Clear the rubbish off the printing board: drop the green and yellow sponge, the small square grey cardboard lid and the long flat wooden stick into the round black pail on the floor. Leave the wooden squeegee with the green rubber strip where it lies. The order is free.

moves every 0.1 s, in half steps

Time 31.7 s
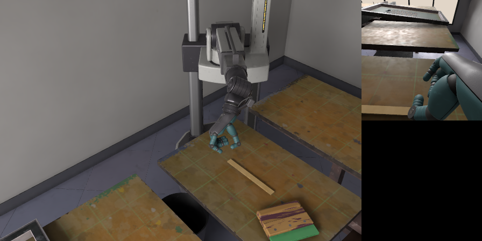C538 R530718482522583448408499460015t517524604i517571605m506537587r491531578l482532570e542682548

R572536444508474503500
R560538451508478503500
R543538462506482502500
R532534471504486502500
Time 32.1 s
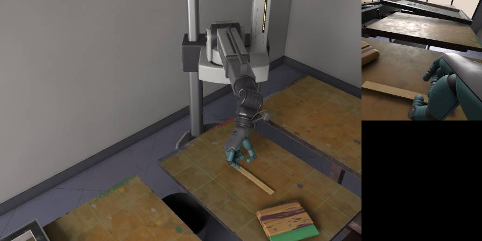C538 R542726473527586457415500447015t517524604i517571605m506537587r491531578l482532570e549687538

R521526482504490502500
R511516489502494500500
R504510494
R498504498500498500500
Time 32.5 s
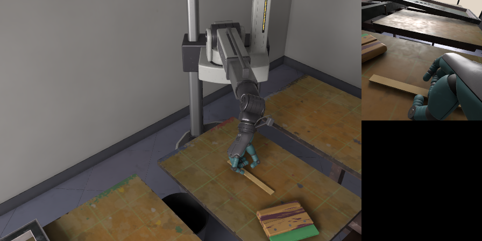C538 R545729470529586459417500443015t517524604i517571605m506537587r491531578l482532570e550690535

hold
hold
R500506496
R500514494
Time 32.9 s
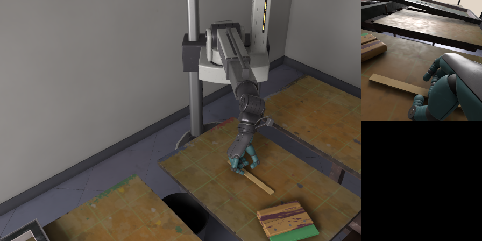C538 R545730470529587459418500443015t517524604i517571605m506537587r491531578l482532570e550690534

R500518496
R500518496
R500514496
R500510496
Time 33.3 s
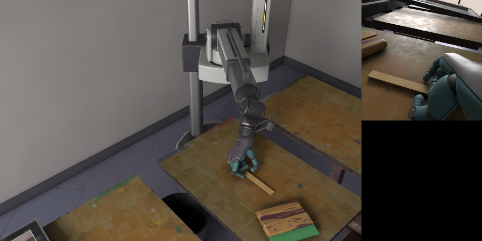C538 R545733470528587459418500443015t517524604i517571605m506537587r491531578l482532570e550693534

R500508498
Rt500503500i500497500l500501501
R500506498t501505500i501495500
hold
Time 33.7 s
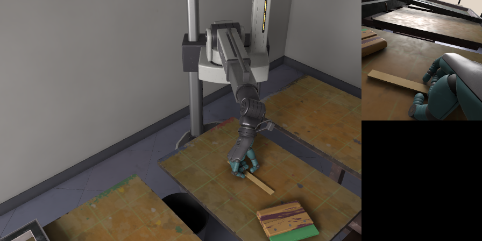C538 R545733470528587459418499443010t518527604i518568605m506537587r491531578l482532570e550693533

Rt500503500i500495499
Rt500502500i501495499
Rt500502500i501495499
Rt500502500i501496499
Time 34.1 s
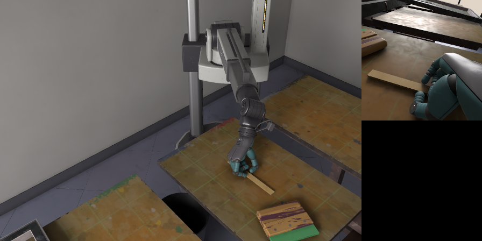C538 R545733470528587459418499443004t518531604i519562604m506537587r491531578l482532570e550693533

Rt500503500i500496499
Rt500503500i500496499
Rt500504500i500501500
Rt500502500i500500501
Rt500501499i500498499m500499499r500500498l500500499
Rt500503498i500495498m500498496r500499496l501499496
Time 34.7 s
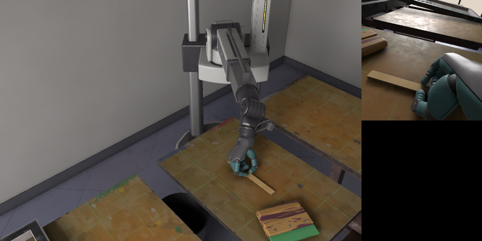C538 R545733470528587459418500443000t518534604i519560604m506536587r491531578l482533570e550693533

hold
R498502498t500504498m500498496r500499496l501499496
R498496498m500498496r500499496l501499496
R500488498m500498496r500499496l501499496
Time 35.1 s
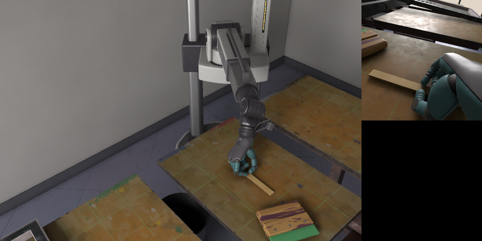C538 R545733469528587459418500443000t518535605i519559604m506534581r492530573l483531564e550693533

R500478500m500499496r500499496l501500496
R498466500t500501498i501497499m500499496r500499496
R498454500m500500497l501500500
R498448498m500500499r500500498l500500502
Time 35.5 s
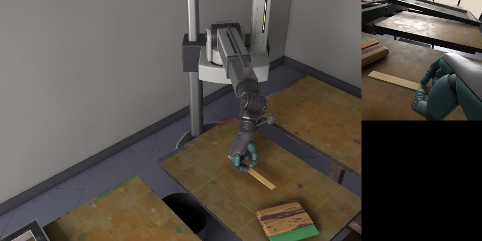C538 R545725470528587459418500443000t518535604i519559604m507533577r492529570l483531561e550687534

R498448498
R498462498
hold
R498496500
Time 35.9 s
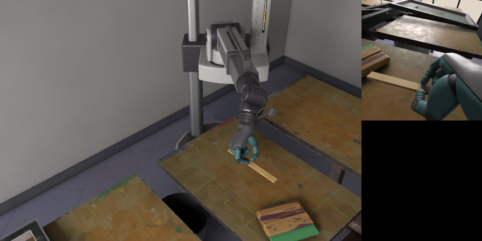C538 R545718469529587459418500443000t518535604i519559604m507533577r492529570l483531562e550681533

hold
Rt499501500m500501501r500501500
R492498505
R481494514498506498500
R464488525496512498500
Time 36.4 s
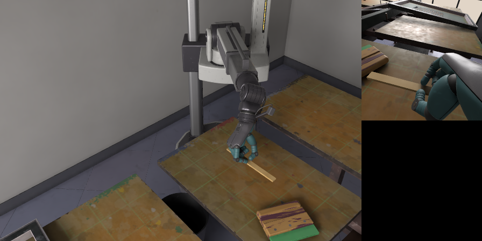C538 R544718470528586459418500443000t517535605i519559604m507534578r492530571l483531563e549680535

R451484536494518498500
R436480547494524498500
R420480558492528497500
R413482565492532497500
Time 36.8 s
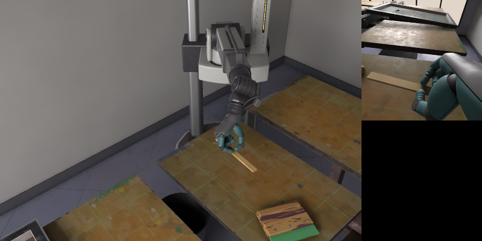C538 R533714479523584451410499456000t517535605i519559604m507534578r492530571l483531563e543679545

R411488567492534497500
R409494567492534499500t500503498i500495497r500499498
R409498567492534499500t501503498m500500499r500499497l501500500
R411502567494534498500t501504498i501494497m500499497r500499496l501500499
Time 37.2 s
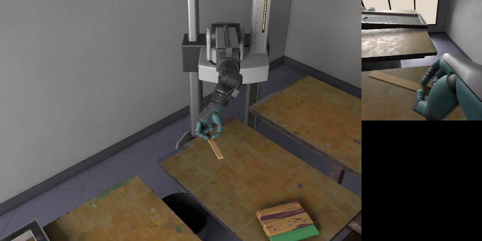C538 R512712495511579440402499481000t518535605i519559604m507534578r492530570l483531562e535679557

R411506567494534498500t500504497m500499497l501500498
R411512565494536500500m500499497r500500496
R411518565496536500500l501500499
R413526565498536498500m500500498
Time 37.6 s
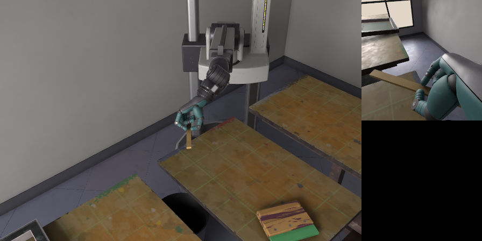C538 R496713507498577436400499503000t518535605i519559604m507533574r492529567l483531560e527682567

R415534565498536498500
R421544560498536500500
R426558556498534500500
R438574549500532498500
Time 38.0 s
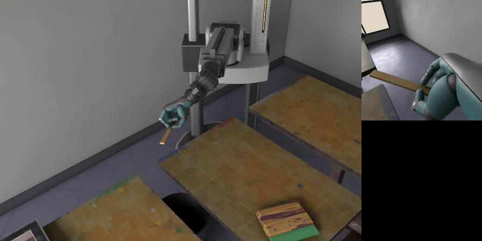C538 R476722522481575437405501530000t518535605i519559604m507533573r493529567l483531559e519689573

R449588544502530498500
R461598539504526498500
R471602534504522498500r499500497
R479604534502518498500
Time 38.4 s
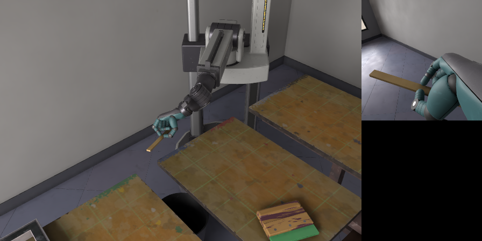C538 R467742531471576442412502547000t518535605i519559604m507533573r492529566l483531559e515704574

R485606533502516498500
R491608533502514498500
R497608532502512498500
R502608530502512496500
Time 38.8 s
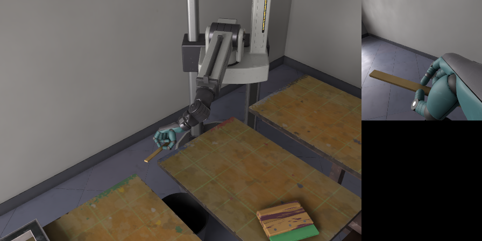C538 R465762538466576444416503555000t518535605i519559604m507533573r492529566l483531559e514722576

R504608528504512498500
R508610523504512498500
R510608521504510498500
R512610521504510498500
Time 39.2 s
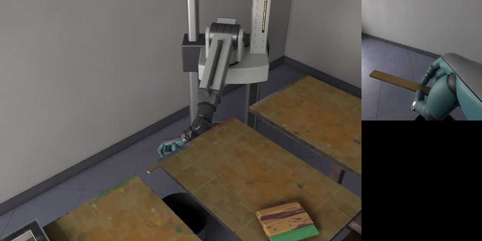C538 R467788544462577448422503562000t518535605i519559604m507533573r492529566l483531559e516740577

R514610521504510498500
R516610519504512498500
R517608517504512498500
R517608515504510498500
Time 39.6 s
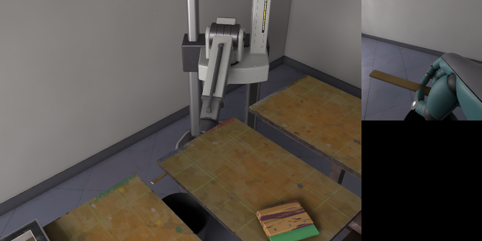C538 R470811548459578453427502568000t518535605i519559604m507533573r492529566l483531559e518760575

R519610513504510498500
R519610513504510498500
R519610511504510498500
R517610511506510498500
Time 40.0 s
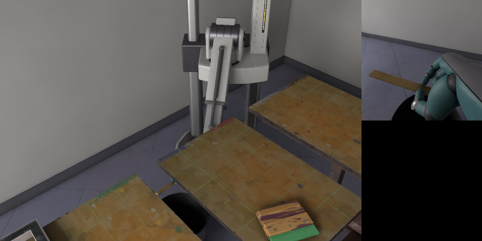C538 R473831551456579457431502573000t518535605i519559604m507533573r492529566l483531559e521780573

R517610511506512496500
R515604509504510496500
R513592507504508498500
R510578505504508498500
